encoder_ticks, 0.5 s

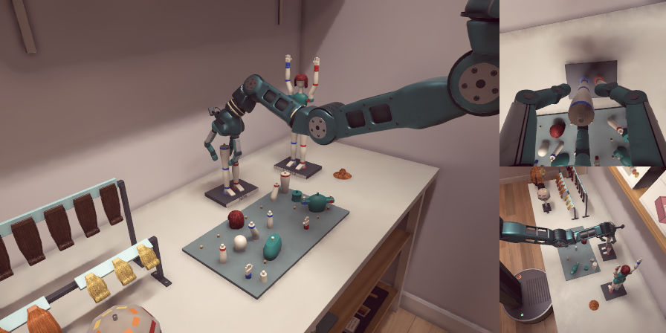R joints 7 58 48 37 -75 118, 732 -7 146, 19 2 -98, -59 -79 -13, 44, tips 0 -30 152, 26 15 152, -27 15 152. Torso joints 598. Base. Camera -10 674 596, 61 -66 -44, -74 -67 -2
2126,2710,2599,2471,1191,3392,44,0,-30,152,26,15,152,-27,15,152,598,0,0,2048

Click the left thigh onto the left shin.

2127,2753,2659,2459,1108,3454,44,0,-30,152,26,15,152,-27,16,152,598,0,0,2048
